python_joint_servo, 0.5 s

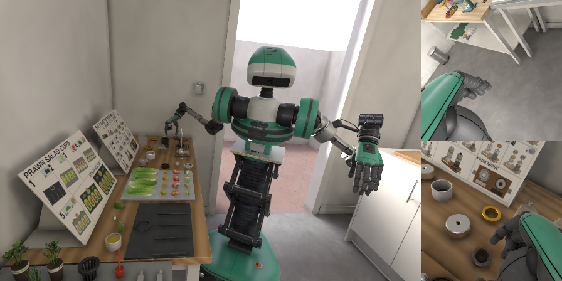R joints -37 17 116 74 76 -101 -45, -145 -644 888, 27 26 -93, 69 -73 0, 35, tips 15 13 124, 15 81 126, 6 43 74, -10 40 66, -21 39 60. L joints -6 56 43 134 67 -98 18, 370 386 1064, 0 0 -100, -100 0 0, 96, tips 15 12 123, 21 -106 124, 4 -106 125, -13 -107 122, -28 -104 102. Torso joints 269. Base. Camera 1182 157 1397, -88 -33 -33, -38 92 10
right.servo_j([-0.653, 0.288, 2.021, 1.287, 1.329, -1.764, -0.782])
right.gripper.move(0.035)
right.move_thumb(0.015, 0.013, 0.124)
right.move_index(0.015, 0.081, 0.126)
right.move_middle(0.006, 0.043, 0.074)
right.move_ring(-0.010, 0.040, 0.066)
right.move_little(-0.021, 0.039, 0.060)
left.servo_j([-0.103, 0.979, 0.749, 2.338, 1.171, -1.702, 0.311])
left.gripper.move(0.096)
left.move_thumb(0.015, 0.012, 0.123)
left.move_index(0.021, -0.106, 0.124)
left.move_middle(0.004, -0.106, 0.125)
left.move_ring(-0.013, -0.107, 0.122)
left.move_little(-0.028, -0.104, 0.102)
torso.move(0.269)
base.move(0.000, 0.000, 0.000)

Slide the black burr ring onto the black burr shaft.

right.servo_j([-0.694, 0.504, 1.865, 0.917, 1.346, -1.817, -1.194])
right.move_index(0.015, 0.081, 0.125)
right.move_little(-0.021, 0.039, 0.059)
left.servo_j([-0.103, 0.979, 0.750, 2.338, 1.171, -1.703, 0.311])
